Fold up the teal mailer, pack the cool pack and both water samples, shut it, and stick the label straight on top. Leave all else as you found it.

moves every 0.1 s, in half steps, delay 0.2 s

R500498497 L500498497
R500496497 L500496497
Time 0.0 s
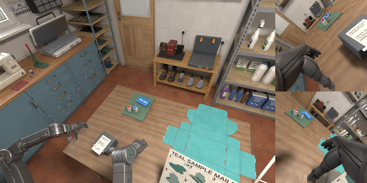C545 R480686326500600500552500585080t513490603i518589604m503590605r489590602l476588586e468664233 L381715372500600500448500415080t513510603i518411604m503410605r489410602l476412586e300688325

R500488497e500490503 L500488497e502488501
R500476497e500478503 L500476497e502476501
R500462497e502462501 L500462497e502462501
R500450497e500452503 L500450497e502450501
R500438497e499444504 L501436498e504442501
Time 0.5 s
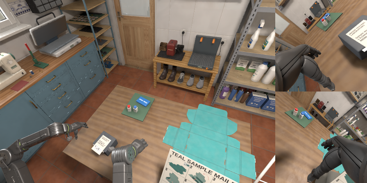C545 R480685326500600500552500585080t513490603i518589604m503590605r489590602l476588586e468663233 L381714372500600500448500415080t513510603i518411604m503410605r489410602l476412586e300687325

R500430497e498442506 L501428498e504438501
R500432497e498442506 L501430498e504438501
R500436497e499442504 L500436497e503440500
R500440497e500442503 L500440497e502442501
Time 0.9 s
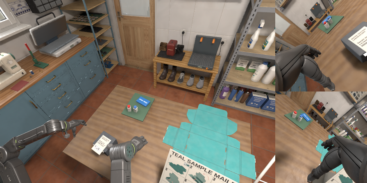C545 R480676326500600500552500585080t513490603i518589604m503590605r489590602l476588586e468655233 L381705372500600500448500415080t513510603i518411604m503410605r489410602l476412586e300679325

R500440497e500442503 L500440497e502440501
R501438498e500442503 L500438497e502440501
R501438498e500442503 L500438497e502440501
R500438497e500440503 L500436497e502440501
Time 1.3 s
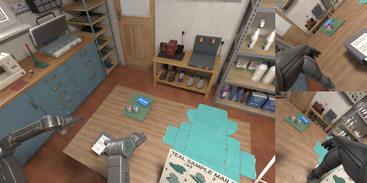C545 R480666326500600500552500585080t513490603i518589604m503590605r489590602l476588586e468646234 L381695372500600500448500415080t513510603i518411604m503410605r489410602l476412586e301669325

R500438497e499440502 L500438497e502440501
R501442496e500440500 L500440497e502440501
R501442496e502442501 L500442497e502440501
R501440496e500442503 L500440497e502440501
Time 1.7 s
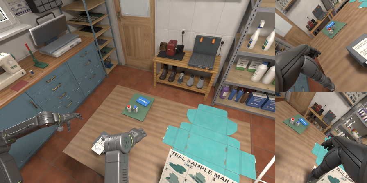C545 R480657326500600500552500585080t513490603i518589604m503590605r489590602l476588586e468637234 L381686372500600500448500415080t513510603i518411604m503410605r489410602l476412586e301660325

R500440497e500442503 L500440497e502440501
R500440497e500442503 L500440497e502440501
R500440497e500442503 L500440497e502440501
R500440497e500442503 L501438498e502440501
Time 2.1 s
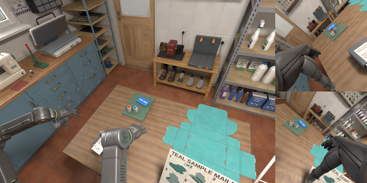C545 R480648326500600500552500585080t513490603i518589604m503590605r489590602l476588586e468628234 L381677372500600500448500415080t513510603i518411604m503410605r489410602l476412586e301651325

R500440497e500442503 L501440498e502440501
R500446497e502442501 L500446497e500442503
R500458497e504446498 L500456497e499448502
R500470497e504462498 L500470497e499464502
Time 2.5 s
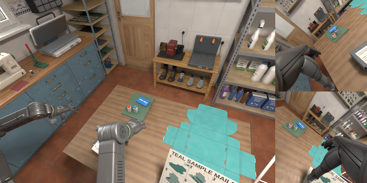C545 R480638326500600500552500585080t513490603i518589604m503590605r489590602l476588586e468618234 L381668372500600500448500415080t513510603i518411604m503410605r489410602l476412586e301642325

Re503478500
hold
hold
hold
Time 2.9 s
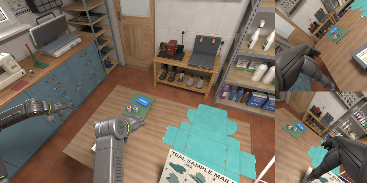C545 R480633326500600500552500585080t513490603i518589604m503590605r489590602l476588586e468611233 L381662372500600500448500415080t513510603i518411604m503410605r489410602l476412586e300635326

R501498496
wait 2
R500496497 L500496497
R500490497 L500490497
R500480497e499484504 L500478497e502482501
R500466497e499468502 L501466496e502466501
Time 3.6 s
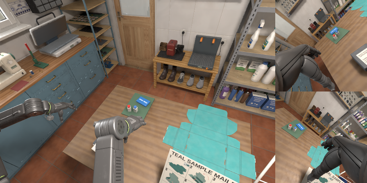C545 R480633326500600500552500585080t513490603i518589604m503590605r489590602l476588586e468611233 L381662372500600500448500415080t513510603i518411604m503410605r489410602l476412586e300635326

R500452497e500452503 L501452496e502452501
R501440496e499444504 L501440496e502444501
R501430496e498442506 L500428497e504438501
R500432497e498442506 L500430497e504438501
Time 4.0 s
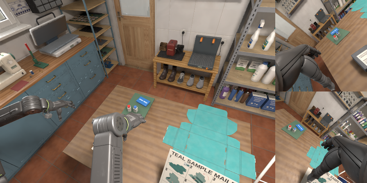C545 R480627326500600500552500585080t513490603i518589604m503590605r489590602l476588586e468607233 L381657372500600500448500415080t513510603i518411604m503410605r489410602l476412586e300631325

R500436497e499442504 L500434497e504438501
R500436497e499442504 L500436497e503438500
R500440497e500442503 L500440497e502440501
R500440497e500442503 L500440497e502440501
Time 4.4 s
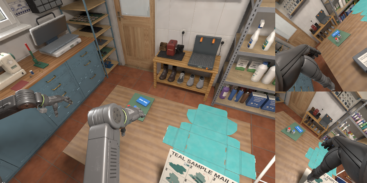C545 R480617326500600500552500585080t513490603i518589604m503590605r489590602l476588586e468598233 L381646372500600500448500415080t513510603i518411604m503410605r489410602l476412586e300621325

R500440497e500442503 L500440497e502440501
R501438496e500442503 L500438497e502440501
R501440496e500442503 L500440497e502440501
R501442496e500442503 L501440496e502440501
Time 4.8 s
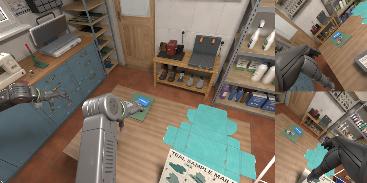C545 R480608326500600500552500585080t513490603i518589604m503590605r489590602l476588586e468589234 L381637372500600500448500415080t513510603i518411604m503410605r489410602l476412586e300612325

R500442497e500442503 L501440496e502440501
R500438497e499442504 L501436496e503440502
R500438497e500442503 L500438497e503440502
R500438497e500442503 L500438497e503440502
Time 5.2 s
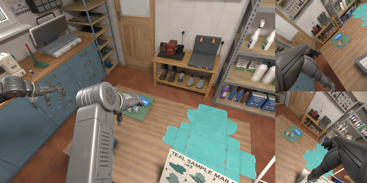C545 R480599326500600500552500585080t513490603i518589604m503590605r489590602l476588586e468580233 L381628372500600500448500415080t513510603i518411604m503410605r489410602l476412586e300603325

R501442496e500442503 L500442497e502440501
R501442496e500442503 L500442497e502442501
R501442496e500442503 L500440497e502442501
R500444497e502442501 L500444497e502442501
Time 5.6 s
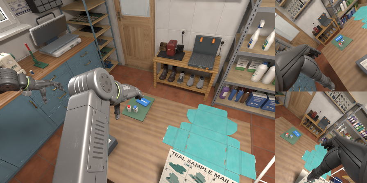C545 R480589326500600500552500585080t513490603i518589604m503590605r489590602l476588586e468571234 L381619372500600500448500415080t513510603i518411604m503410605r489410602l476412586e301594325

R500452497e503442500 L500452497e500444503
R500464497e503456500 L501464496e500456503
L501478496
hold
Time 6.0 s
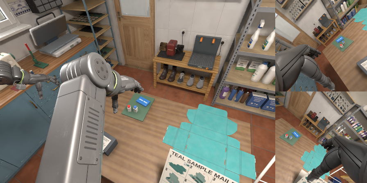C545 R480581326500600500552500585080t513490603i518589604m503590605r489590602l476588586e468561233 L381610372500600500448500415080t513510603i518411604m503410605r489410602l476412586e300585325

hold
hold
hold
B499502499
B498507496
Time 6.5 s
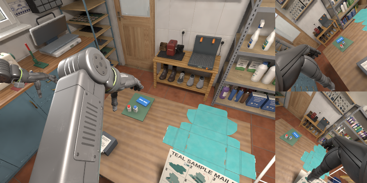C545 R480580326500600500552500585080t513490603i518589604m503590605r489590602l476588586e468558233 L381609372500600500448500415080t513510603i518411604m503410605r489410602l476412586e300582326

B496513492
B495519489
B493525486
B492530482
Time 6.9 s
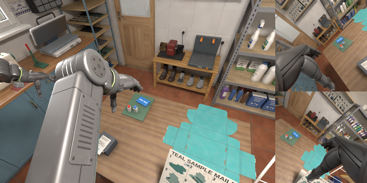C545 R479580325500600500554500584080t513490603i518589604m503590605r489590602l476588586e465558233 L381609373499600500447500415080t513510603i518411604m503410605r489410602l476412586e298582327

B490535479
B489540477
R497498498 B488545474
B488549471
